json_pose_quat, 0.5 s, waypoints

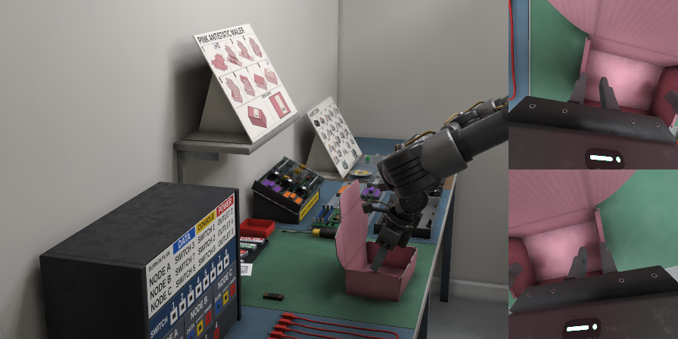R 530 -39 85, 38 -2 -93, 4 -100 4, 24. L 521 129 86, 37 5 -93, 4 -100 -4, 24. Base. Camera 56 1805 814, 42 -87 -27, -90 -43 -1
{"right": {"position": [0.530, -0.039, 0.085], "rotation": [0.014, 0.981, 0.022, 0.192], "gripper": 0.024}, "left": {"position": [0.521, 0.129, 0.086], "rotation": [0.023, -0.981, -0.017, -0.190], "gripper": 0.024}, "base": [0.000, 0.000, 0.000]}

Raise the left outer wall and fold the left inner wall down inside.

{"right": {"position": [0.530, -0.038, 0.066], "rotation": [0.014, 0.981, 0.022, 0.191]}, "left": {"position": [0.521, 0.129, 0.068]}}
